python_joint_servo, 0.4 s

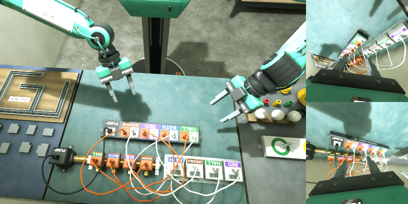R joints 117 36 -121 123 65 -49 69, 563 -78 188, 50 28 -82, -50 87 -1, 60. L joints 103 63 -105 106 111 -52 -30, 607 256 196, 25 -53 -81, 91 42 1, 60. Torso joints 652. Base. Camera 858 50 747, -44 -3 -90, -7 100 0
right.servo_j([2.038, 0.621, -2.110, 2.152, 1.140, -0.849, 1.211])
right.gripper.move(0.060)
left.servo_j([1.790, 1.102, -1.838, 1.855, 1.935, -0.903, -0.521])
left.gripper.move(0.060)
torso.move(0.652)
base.move(0.000, 0.000, 0.000)

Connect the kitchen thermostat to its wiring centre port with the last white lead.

right.servo_j([2.073, 0.654, -2.106, 2.197, 1.169, -0.865, 1.203])
left.servo_j([1.813, 1.167, -1.841, 1.945, 1.916, -0.918, -0.488])
